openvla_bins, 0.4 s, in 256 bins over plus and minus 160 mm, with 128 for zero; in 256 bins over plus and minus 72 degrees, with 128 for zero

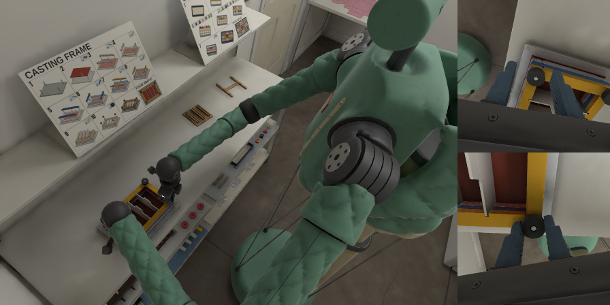R -240 188 1269, -11 62 78, 31 -72 62, 27. L -363 320 1101, -11 62 78, -86 -45 24, 45. Base. Camera 2027, 12 -62 -78

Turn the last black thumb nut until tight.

128 128 128 118 181 195 54 128 128 128 128 128 128 104 128 128 128
